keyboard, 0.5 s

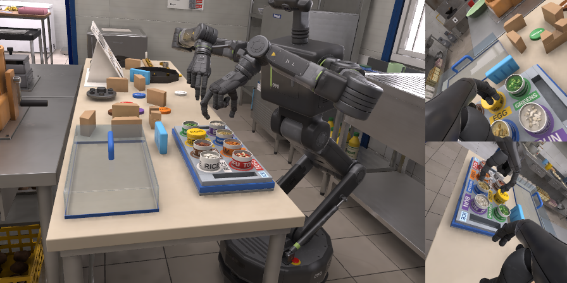R -11 339 1299, 0 100 -1, -12 -1 -99, 65, tips 15 7 125, 24 87 126, 6 87 125, -10 40 66, -21 39 59. L 48 340 1082, 0 100 0, 95 0 31, 65, tips 15 -7 124, 24 -87 125, 6 -87 126, -10 -40 66, -21 -39 59. Base. Camera 457, 3 37 93, 100 -8 0

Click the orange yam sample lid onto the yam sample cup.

R> d1 w62 q9 x1 L> a1 w2 x1
